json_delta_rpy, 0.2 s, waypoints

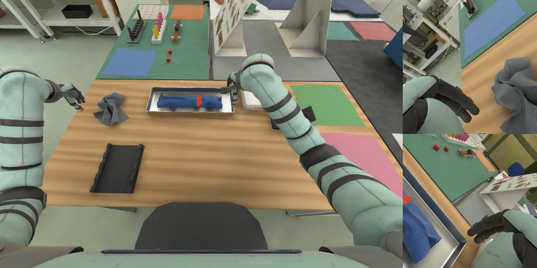R 564 -116 937, 8 1 -100, 99 9 8, 74, tips 13 -4 105, 18 82 105, 3 82 105. L 518 452 923, 2 1 -100, -94 -33 -2, 25, tips 13 -21 104, 18 -59 106, 3 -59 105. Base. Head 0 52. Camera 134 1 1349, 51 0 -86, 0 -100 0

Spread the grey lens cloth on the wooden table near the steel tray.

{"right": {"position": {"x": 0.0, "y": 0.1, "z": 0.1}, "rotation": {"roll": 0.1, "pitch": 0.0, "yaw": 0.0}, "thumb": {"thumb_x": 0.0, "thumb_y": -0.1, "thumb_z": -0.1}, "index": {"index_x": 0.0, "index_y": 0.2, "index_z": 0.0}, "middle": {"middle_x": 0.0, "middle_y": 0.2, "middle_z": 0.0}}, "left": {"position": {"x": 4.2, "y": -0.1, "z": -6.0}, "rotation": {"roll": -0.1, "pitch": -0.4, "yaw": 6.5}, "thumb": {"thumb_x": 0.2, "thumb_y": 0.2, "thumb_z": 0.0}, "index": {"index_x": 0.0, "index_y": 0.1, "index_z": 0.0}, "middle": {"middle_x": 0.0, "middle_y": -0.1, "middle_z": 0.0}}}
